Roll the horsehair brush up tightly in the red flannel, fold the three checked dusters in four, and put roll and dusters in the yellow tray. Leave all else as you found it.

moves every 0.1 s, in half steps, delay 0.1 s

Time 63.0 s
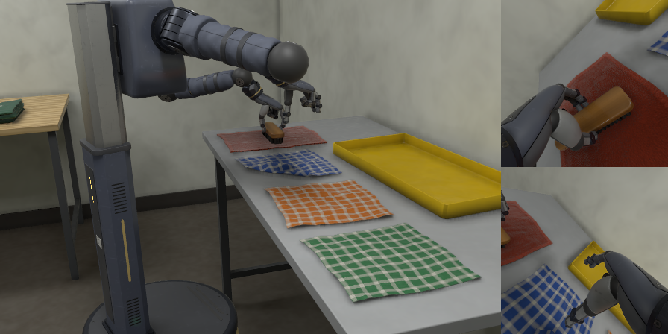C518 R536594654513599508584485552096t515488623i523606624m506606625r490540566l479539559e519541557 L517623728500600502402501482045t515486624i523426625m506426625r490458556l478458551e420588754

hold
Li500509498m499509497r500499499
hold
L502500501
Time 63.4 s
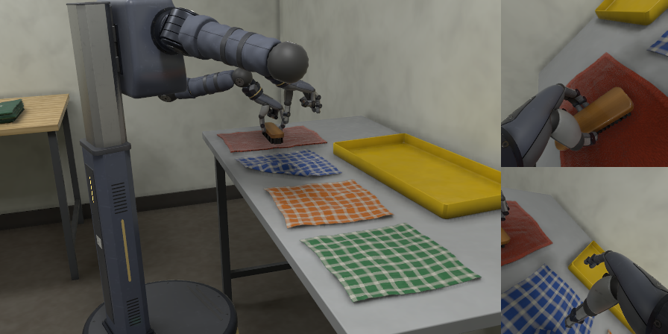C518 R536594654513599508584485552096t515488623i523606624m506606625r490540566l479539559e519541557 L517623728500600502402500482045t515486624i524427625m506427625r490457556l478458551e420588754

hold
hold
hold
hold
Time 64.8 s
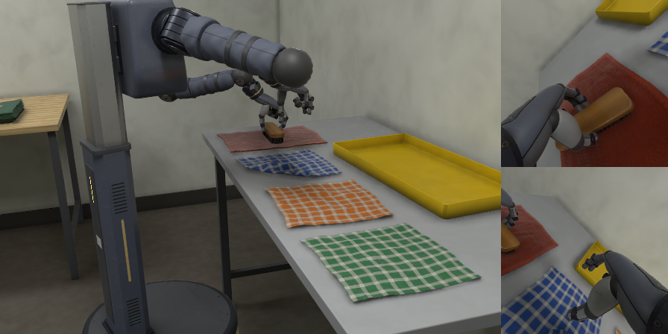C518 R528595661509599510587487548077t515500624i524590625m506594625r490540566l479539559e524550569 L518623728500600502402500482048t515488624i524425625m506425625r490457556l478458551e420588754

R414512579507512511500t500506500i500496500m500495500e529570626 L499470502t500506500i500492500m500492500r500501502l500501501
R410512581507512511500t500505500e513574635 L491446504t500506500i500491500m500491500r500502504l501502503
R409514580507512511500t501518499i499493500m500492499r500500498l500500498e498572637 L474430508496502500500t500503500r500501503l501503504
R410518578509512512500t500504500i500497500m500498500r500500499l500499500e479568630 L438438513488504497500r500501506l501501505
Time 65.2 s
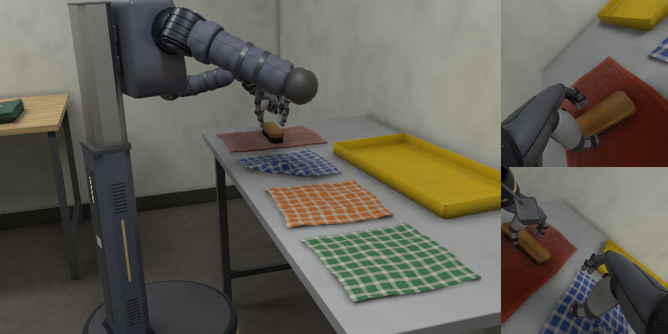C518 R506598681501599516592493538060t515511624i524585625m506586625r490540566l479539559e528565598 L515612728500600501402500482064t515494624i524415625m506415625r490459559l479460554e420585757

R412524578509512512500t500496500i500501500r500500501l500500501e465564617 L405460521480506495500t500499500
R421536567506508509500r500500501e460554593 L388476525475506494500l500500503
R436548555504504505500e459544566 L387484524475508494500r500500502
R456558537e466534536 L399504520482506496500r500500502l500500502
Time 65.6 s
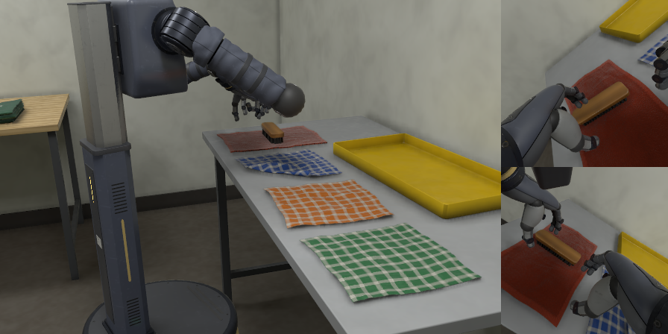C518 R490605695496598521595497532063t515508624i524586625m506586625r490540566l479539560e519578619 L496605733504599487401502486064t515493624i524414625m506414625r490459563l479461558e394580766

R475558522e474526515 L418524515488504497500
R485548512e482518506 L443542509493502500500r500500502
R489536510e488514504 L464550506
R494520506e492506502 L477546507
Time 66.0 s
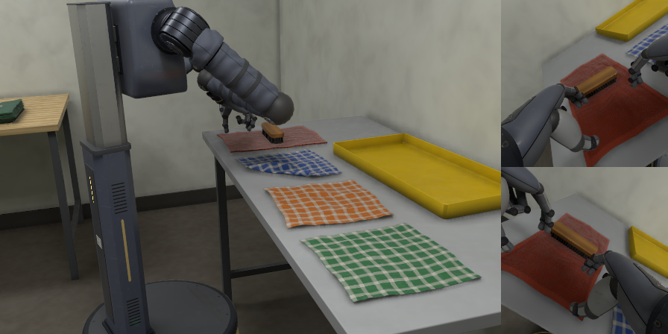C518 R485616699495598521595498532064t515507624i524586625m506586625r490540566l479539560e515582621 L480611735505598479401503488064t515493624i524414625m506414625r490459566l478461559e376574768

L483536504
L492520502
hold
R500500500
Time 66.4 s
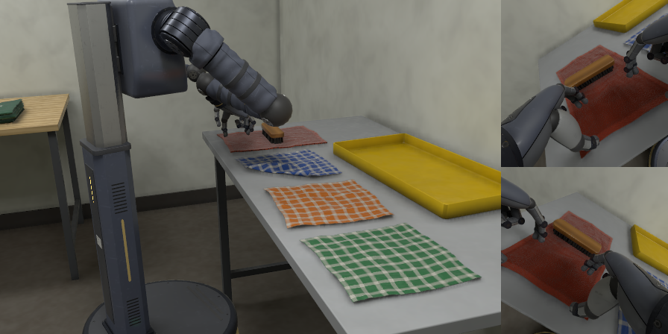C518 R484618700495598521595498532064t515507624i524586625m506586625r490540566l479539560e515582621 L477618736505598479401503488064t515493624i524414625m506414625r490459566l478461559e373573767

hold
R500502500t500505500i500496500m501496500 L500502500t500496500i500505500m500504500
R500508500t500513500i500488500m501488500 L498508499t500488500i500513500m500512500
R502518501i500488500m500488500 L498518499t500488500
R502522501t500511500i500488500m500488500 L499522502500498500500t500489500i500511500m500512500
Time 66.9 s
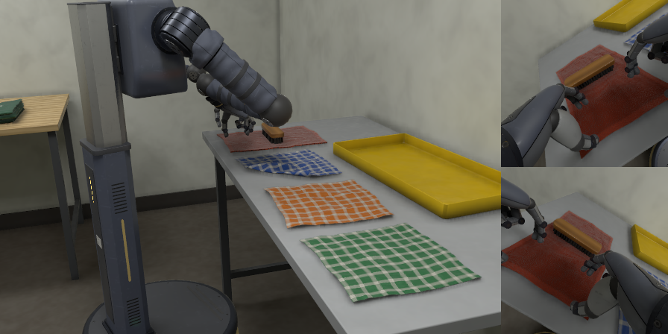C518 R484620700495598521595498532044t515517624i524576625m507576625r490540566l479539560e514583620 L477620736505598479401503488045t515484625i524425625m506424625r490459566l478461559e373574767

R502522501t500503500i500495500m500495500 L499522502t500492500i500505500m500505500
R502522501500498500500t500502500i500496500m500496500 L500522500t500497500i500504500m500504500
R502522501t500503500 L500522500t500497500
R500522500t500504499i500497499m500497499l500500499 L500522500t500496499i499502500m500503500r500500499
